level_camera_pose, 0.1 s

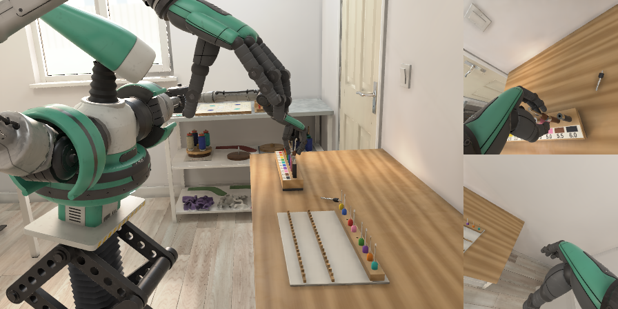R -2 87 507, 0 100 0, 97 0 -23, 96, tips 15 -12 123, 21 106 124, 4 106 125, -13 107 122, -28 104 102. L 193 393 1365, -7 100 2, -95 -6 -32, 20, tips 15 -29 125, 24 -64 126, 6 -64 125, -10 -40 66, -21 -39 59. Base. Camera 522, -1 28 96, 100 5 0
R500522377500600500597500477096t500500500i500500500m500500500r500500500l500500500 L548598591493600502405494468020t500500500i500500500m500500500r500500500l500500500 B500500500

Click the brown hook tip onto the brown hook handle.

L548598591493600502405494468016t500497500i500504500m500502500l501500499
